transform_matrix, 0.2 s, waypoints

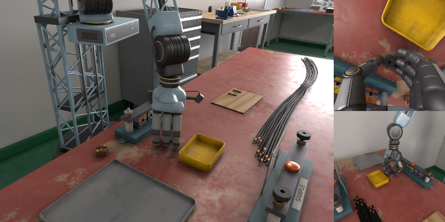R 595 -457 26, 0 -3 -100, 23 -97 3, 37, tips 0 -32 176, 30 28 178, 0 28 178, -30 28 178. Camera 812 -1107 477, -29 84 -47, 94 34 3
matrix: 0.973 0.232 0.003 0.595 0.232 -0.972 -0.028 -0.457 -0.004 0.028 -1.000 0.026; gripper: 0.037; thumb: 0.000 -0.032 0.176; index: 0.030 0.028 0.178; middle: 0.000 0.028 0.178; ring: -0.030 0.028 0.178

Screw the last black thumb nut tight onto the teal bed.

matrix: 0.973 0.232 0.005 0.596 0.232 -0.972 -0.030 -0.457 -0.002 0.030 -1.000 0.024; gripper: 0.023; thumb: 0.000 -0.026 0.176; index: 0.030 0.023 0.178; middle: 0.000 0.022 0.178; ring: -0.030 0.023 0.178
